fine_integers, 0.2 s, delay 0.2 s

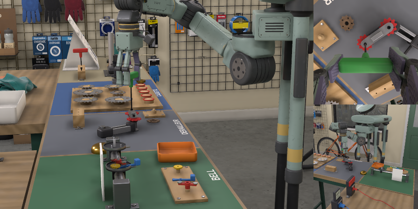R 609 74 152, 0 0 -100, 35 94 0, 73. Base. Camera 309 1680 452, 13 -96 -23, -99 -13 -1
60904,7436,15248,-5535,-30923,2,7344,0,0,0

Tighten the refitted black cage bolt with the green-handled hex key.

60919,7305,15145,-19555,-24605,-16,6373,4,0,0
